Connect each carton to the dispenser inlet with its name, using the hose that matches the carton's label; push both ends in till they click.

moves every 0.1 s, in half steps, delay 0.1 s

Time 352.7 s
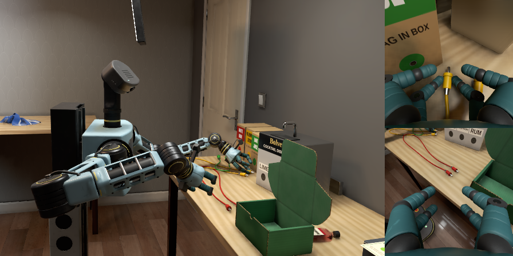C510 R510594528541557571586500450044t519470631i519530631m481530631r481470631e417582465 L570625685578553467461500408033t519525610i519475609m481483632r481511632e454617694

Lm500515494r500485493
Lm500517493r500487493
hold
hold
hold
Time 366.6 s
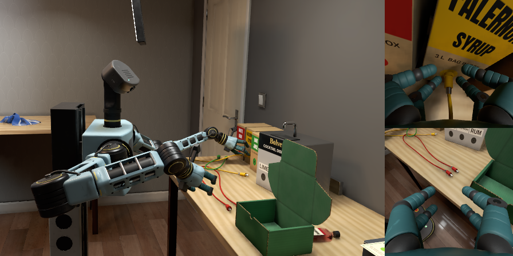C510 R510594528541557571586500450044t519470631i519530631m481530631r481470631e417582465 L572615730589544510529462412033t519525610i519475609m481479632r481521631e455612697

hold
L499498498505500501500
hold
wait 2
Lm500510499r500490500
hold
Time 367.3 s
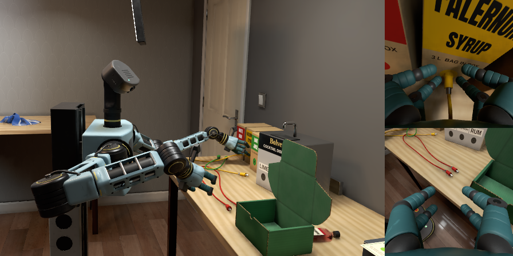C510 R510594528541557571586500450044t519470631i519530631m481530631r481470631e417582465 L572615730588545513529469409033t519525610i519475609m481479632r481521631e455611698

hold
Lm500506500
Lm500509499r500493499
Lm500513498r500491498
Lm500514496r500488496
Lm500517494r500486495
Lm500517493r500483493
Lm500516493r500482492
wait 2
L502498499511500503500
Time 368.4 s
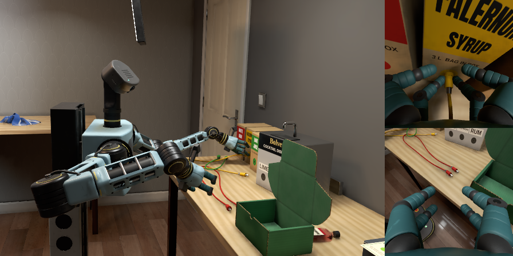C510 R510594528541557571586500450044t519470631i519530631m481530631r481470631e417582465 L572615730588545513529469410033t519525610i519475609m481487633r481513632e455611698

L505498497519500505500
L515498503508500502500
L523500508491500496500
L523502512476500491500m500505497r500497499
L520504514470500487500m500507496r500495498
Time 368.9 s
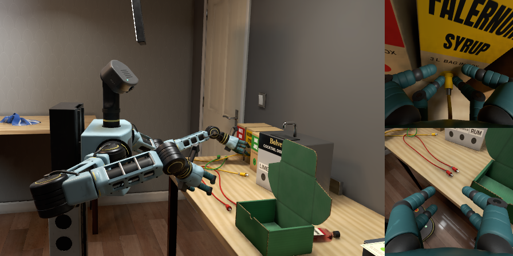C510 R509594527541557571586500450044t519470631i519530631m481530631r481470631e417582465 L573615730588546514530472409033t519525610i519475609m481486632r481513632e456610697

L520504514467500487500m500509495r500493497
L519504512467498487500m500511495r500491497
L519502512477498488500m500514496r500489498
L519502510m500512498
L520500507505496497500m500510500r500490500
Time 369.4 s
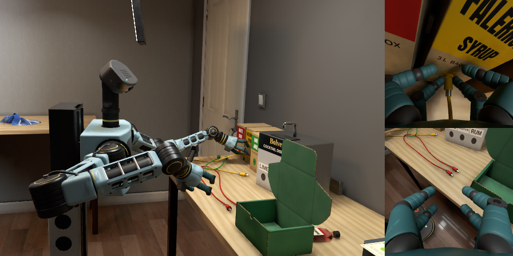C510 R509593527542557571586500450044t519470631i519530631m481530631r481470631e417582465 L573615731590543504526452416034t519525610i519475609m481486630r481513631e457610696

L524500505520496502500m500508501r500491500
L527500503529496506500m500508501r500490500e516494491
L529500502533498506500m500510500r500489498e517496490
L529502502536498507500m500513498r500487496
L532502503535498505500m500515495r500486494
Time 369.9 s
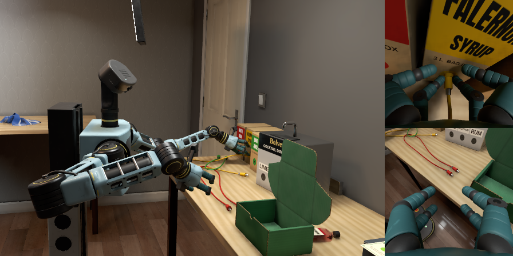C510 R508593527542557571586499450044t519470631i519530631m481530631r481470631e417582464 L573615730588546511529466411034t519525610i519475609m481486633r481513633e458610696

L531502505526500501500m500516493r500487494
Lm500514494r500488494
Lm500514494r500487494
L527502507506500494500m500515493r500484493
Lm500516492r500482493
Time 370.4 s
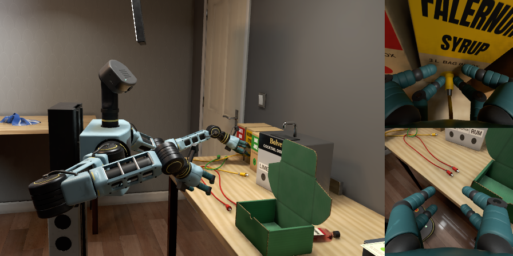C510 R508593527542557571586499450044t519470631i519530631m481530631r481470631e417582464 L573615730586548517530478407033t519525610i519475609m481487631r481514631e458609696

Lm500518492r500484494
L527502507m500516494r500485495
Lm500515496r500487497
Lm500513497r500488498
L517500506m500512498r500490499
L501498502m500511499r500491500
L493498500
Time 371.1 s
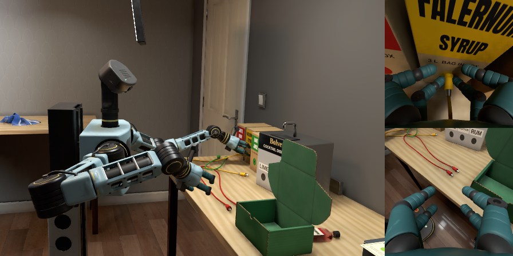C510 R508593527542557571586499450044t519470631i519530631m481530631r481470631e417582464 L573615730586548517530479407033t519525610i519475609m481486631r481513631e458609696

L495498499m500504499r500497499
Lm500506496r500495496
L499500498m500507496r500496496
Lm500509495r500494496
Lm500513494r500491495
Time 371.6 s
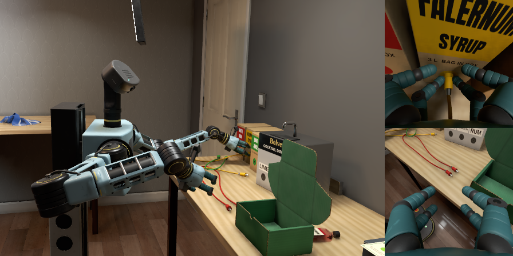C510 R510594528541557571586500450044t519470631i519530631m481530631r481470631e417582465 L573615730587546518530480407033t519525610i519475609m481485632r481514631e455611698

Lm500515493r500489495
Lm500517493r500486496
Lm500501497r500504498
Lm500495498r500508498
Lm500492498
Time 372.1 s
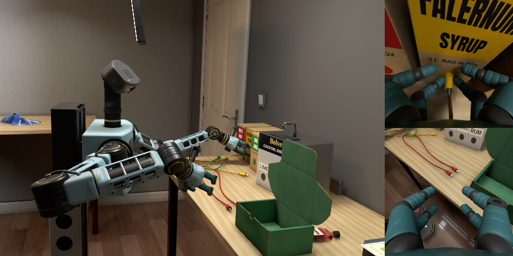C510 R510594528541557571586500450044t519470631i519530631m481530631r481470631e417582465 L573615730587546518530480407033t519525610i519475609m481486630r481515630e455611698

Lm500489499r500509499
Lm500494501r500503501
Lm500499502r500500502
hold
hold
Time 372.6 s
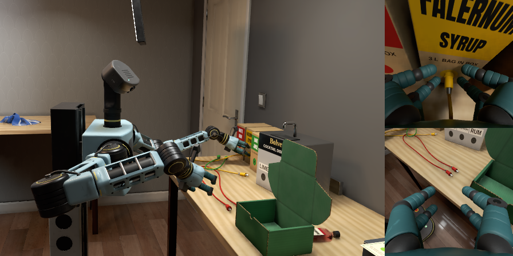C510 R510594528541557571586500450044t519470631i519530631m481530631r481470631e417582465 L573615730587546518530480407033t519525610i519475609m481477630r481522630e455611698

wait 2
L495492499
L489484497498500501500
L478470494495500503500
L472458491490502503500
L462450482488506507500
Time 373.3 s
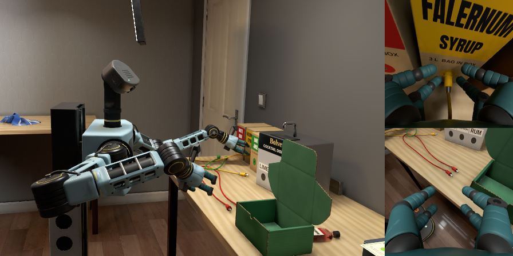C510 R510594528541557571586500450044t519470631i519530631m481530631r481470631e417582465 L571613729587547518530479407033t519525610i519475609m481478631r481521631e454611698

L459452473486512508500
L461462456489520509500
L466476441495528507500
L475494424504536507500e483508503
L482506411512542505500e486514499
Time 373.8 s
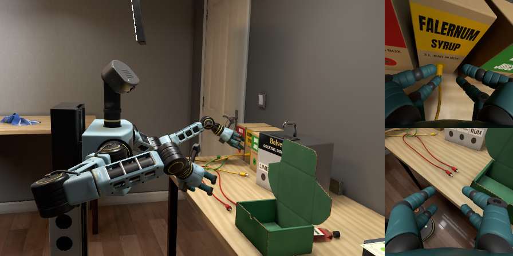C510 R510594528541557571586500450044t519470631i519530631m481530631r481470631e417582465 L564604723585552506523474406033t519525610i519475609m481479631r481521631e450608702

L484514403514546501500e486518496
L485520398518546499500
L484522396517548497500
L484522396519548496500
L485520398518548495500
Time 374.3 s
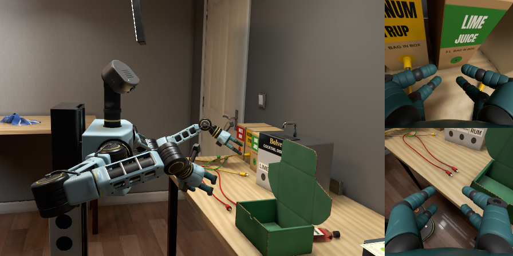C510 R510594528541557571586500450044t519470631i519530631m481530631r481470631e417582465 L560607703584553487494484401033t519525610i519475609m481479631r481521631e446612702

L485520401517548493500
L487518408514544492500
L487516420512538493500e502518487
L490512439509528495500
L492508458505520497500
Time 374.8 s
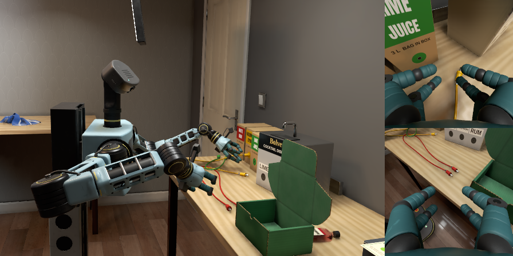C510 R510594528541557571586500450044t519470631i519530631m481530631r481470631e417582465 L558611683579552467463497407033t519525610i519475609m481479631r481521631e445614701

hold
L497502490
hold
hold
hold
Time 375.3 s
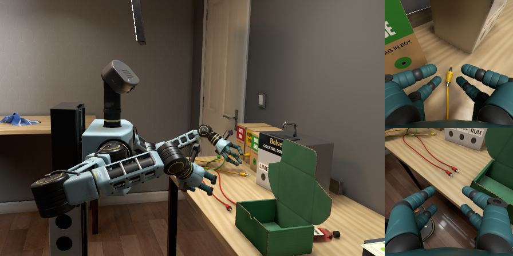C510 R510594528541557571586500450044t519470631i519530631m481530631r481470631e417582465 L557612678576552462455499410033t519525610i519475609m481479631r481521631e445616700

L502506496499506498500
L509512495501510497500
L520526491501520497500
L527536487502526499500
L528544484500528500500
L523544487499524498500
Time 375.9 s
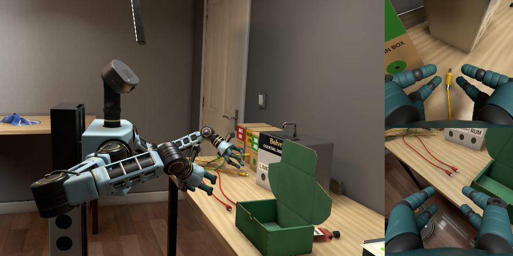C510 R510594528541557571586500450044t519470631i519530631m481530631r481470631e417582465 L560616676573551455447500415033t519525610i519475609m481479631r481521631e448616698

L513540490
L504534495
L500526500502502499500
L498518501
hold
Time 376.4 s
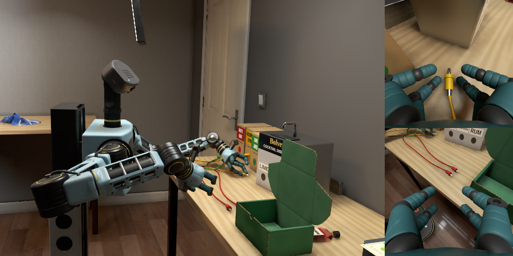C510 R510594528541557571586500450044t519470631i519530631m481530631r481470631e417582465 L563624674568551447438500421033t519525610i519475609m481479631r481521631e452618695

hold
hold
L500500500500498500500m500501500
L499498498r500499501
Lm500502500
Lm500501500
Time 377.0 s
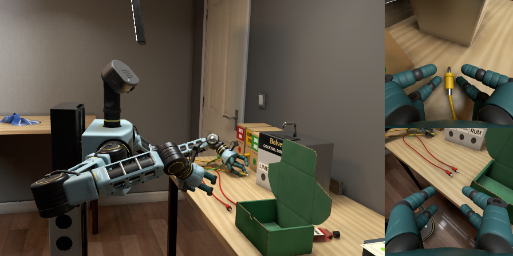C510 R510594527541557571586500450044t519470631i519530631m481530631r481470631e417582465 L563625674568551447439500421033t519525610i519475609m481479631r481521631e452618694

Lr500500501
L498500501m500499500
Lr500502500
Lr500502499
Lm500507500r500493499
Lr500488500
hold
Lr500492500
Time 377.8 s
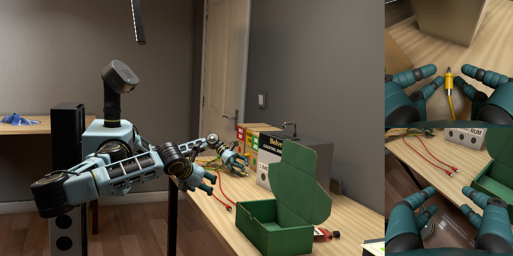C510 R510594527541557571586500450044t519470631i519530631m481530631r481470631e417582465 L563625674568551447439500421033t519525610i519475609m481484631r481515632e452618694

Lm500503499
Lm500505499
Lm500507498
Lm500509498
Lm500510497
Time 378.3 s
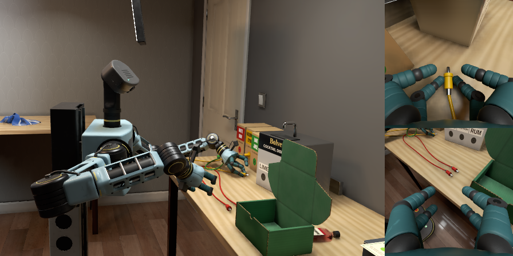C510 R510594527541557571586500450044t519470631i519530631m481530631r481470631e417582465 L563625674568551447439500421033t519525610i519475609m481485632r481514633e452618695

hold
Lm500510496
hold
Lm500510495
Lm500509495
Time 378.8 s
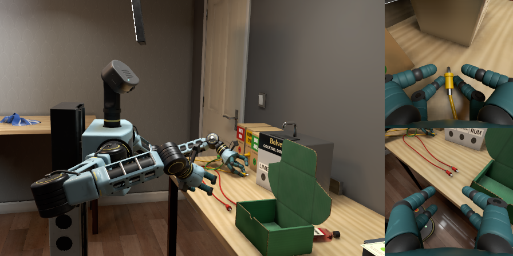C510 R510594527541557571586500450044t519470631i519530631m481530631r481470631e417582465 L563625674568551448439500421033t519525610i519475609m481487631r481514633e452618695

L499500498m500508495
L497494499
L496488498500498500500m500507497
L491476492500496500500m500507499
L483468482500492500500
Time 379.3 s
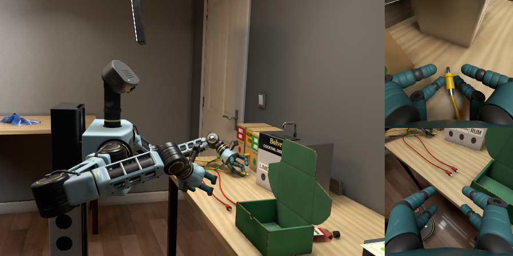C510 R510594528541557571586500450044t519470631i519530631m481530631r481470631e417582465 L563624674568551448439500421033t519525610i519475609m481487630r481515633e452618695

L475462468500488500500
L467462454500484500500
L468462440499478503500e475510505
L472464426499472503500e486512496
L482462416499466503500e505514485
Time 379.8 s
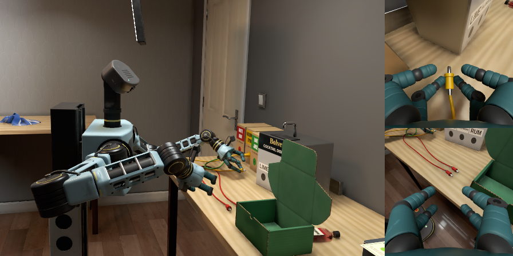C510 R510594528541557571586500450044t519470631i519530631m481530631r481470631e417582465 L557617666573552456449500414033t519525610i519475609m481487631r481515633e447618697

L491458408500462500500e528514472
L504452403500458500500
L514450400500456500500
L521452400500454500500
L522456398499452498500
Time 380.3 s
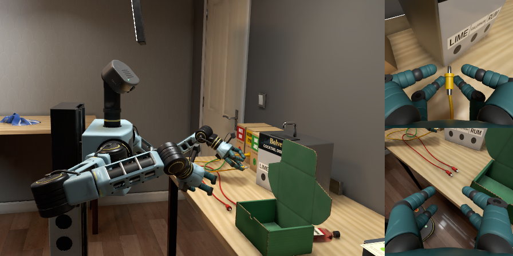C510 R510594528541557571586500450044t519470631i519530631m481530631r481470631e417582465 L558608647582553478475500403033t519525610i519475609m481487631r481515633e454620691

L522466398499452498500e594470423
L523478395500452500500e597430444
L522494398500452500500e597394460
L522506402500452500500e593382454
L524516408500452500500e584392429
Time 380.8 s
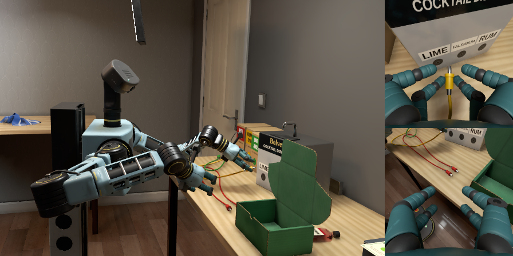C510 R510594527541557571586500450044t519470631i519530631m481530631r481470631e417582465 L563604626584554507508500400033t519525610i519475609m481487631r481515633e474612677

L526520416498454501500e568416406
L526526430498460501500e550438402
L529532446498468501500e533458409
L528538468500480500500e521472435
L526538485498488501500e513478458
